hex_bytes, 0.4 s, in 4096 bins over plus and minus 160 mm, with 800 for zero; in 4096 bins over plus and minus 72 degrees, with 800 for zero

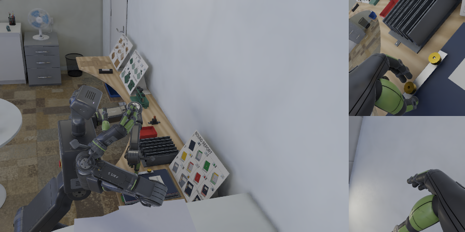R -143 606 1068, 4 -56 83, 90 -34 -27, 96, tips 15 -12 123, 21 106 124, 4 106 125, -13 107 122, -28 104 102. L -90 1267 1513, 1 100 1, 2 1 -100, 36, tips 15 -21 124, 24 -72 125, 7 -72 125, -10 -40 65, -22 -40 58. Base. Camera 2117, 5 50 87, 99 -10 0

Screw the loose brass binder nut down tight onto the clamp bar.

7FF7F98088008008000008008008008008008008008008008008008008008008007FF7FD8027F67F927EA0F80080080080080080080080080080080280D80580080C800800800
